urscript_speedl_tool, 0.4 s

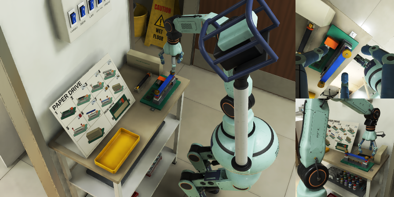R 121 1135 1330, 0 100 0, 91 0 -42, 80, tips 0 -48 147, 41 24 146, -41 24 147. Base. Camera 1272, 0 72 69, 100 0 0

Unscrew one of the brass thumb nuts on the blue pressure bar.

speedl(in_tool([-0.004, 0.014, 0.040, 0.01, 0.00, 0.36]), a=5)
rq_move(112)
set_thumb([0.000, 0.000, 0.000])
set_index([0.000, 0.000, 0.000])
set_middle([0.000, 0.000, 0.000])
set_base([0.000, 0.000, 0.000])
